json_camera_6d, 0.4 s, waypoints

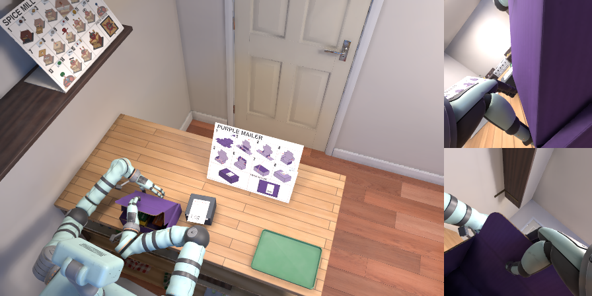R -355 233 1546, 9 -27 96, 2 -96 -27, 20, tips 13 23 105, 18 56 106, 4 55 106. L -323 218 1738, 27 66 70, -90 -8 43, 81, tips 13 11 103, 18 -89 104, 3 -90 106. Base. Camera 2446, -3 -62 -79
{"right": {"position": [-0.355, 0.233, 1.546], "rotation": [-0.996, -0.047, 0.077, 0.024, -0.962, -0.272], "gripper": 0.020, "thumb": [0.013, 0.023, 0.105], "index": [0.018, 0.056, 0.106], "middle": [0.004, 0.055, 0.106]}, "left": {"position": [-0.323, 0.218, 1.738], "rotation": [-0.336, 0.747, -0.573, -0.901, -0.078, 0.427], "gripper": 0.081, "thumb": [0.013, 0.011, 0.103], "index": [0.018, -0.089, 0.104], "middle": [0.003, -0.090, 0.106]}, "base": [0.000, 0.000, 0.000]}

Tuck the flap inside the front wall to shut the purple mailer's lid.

{"right": {"position": [-0.355, 0.231, 1.547], "rotation": [-0.996, -0.046, 0.080, 0.001, -0.873, -0.487], "gripper": 0.020, "thumb": [0.013, 0.023, 0.105], "index": [0.018, 0.056, 0.106], "middle": [0.004, 0.055, 0.105]}, "left": {"position": [-0.323, 0.218, 1.738], "rotation": [-0.336, 0.747, -0.573, -0.901, -0.078, 0.427], "gripper": 0.081, "thumb": [0.013, 0.011, 0.103], "index": [0.018, -0.089, 0.104], "middle": [0.003, -0.090, 0.106]}, "base": [0.000, 0.000, 0.000]}
